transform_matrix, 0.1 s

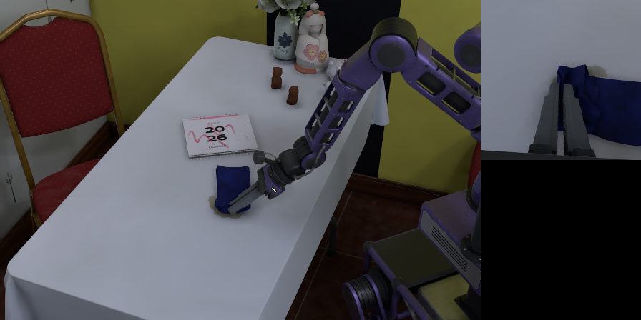R 351 533 771, 23 72 -65, 95 -31 0, 5. Camera -931 1037 2003, 73 -30 -62, -39 -92 -1
matrix: 0.204 0.950 0.235 0.351 0.619 -0.311 0.721 0.533 0.758 -0.002 -0.652 0.771; gripper: 0.005

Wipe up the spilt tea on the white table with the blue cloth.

matrix: 0.178 0.965 0.191 0.321 0.629 -0.261 0.732 0.546 0.756 -0.010 -0.654 0.769; gripper: 0.004
